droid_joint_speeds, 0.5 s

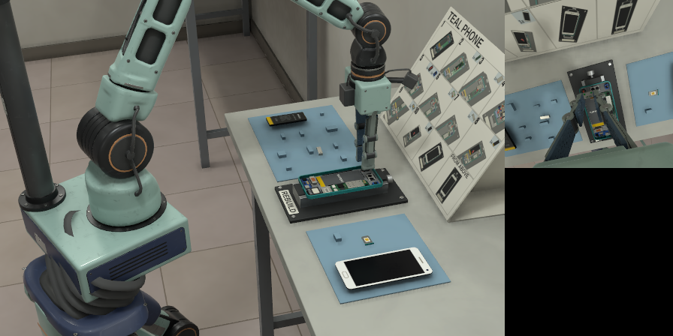R joints 3 25 -22 102 12 54 -6, 484 -167 73, 2 0 -100, -41 -91 -1, 21. Torso joints 303. Base. Camera -418 -1051 862, 48 69 -54, 80 -60 -5

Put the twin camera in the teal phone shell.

[0.04, 0.03, -0.01, 0.00, 0.00, -0.02, -0.04, 0.87, 0.000, 0.000, 0.000, 0.000]
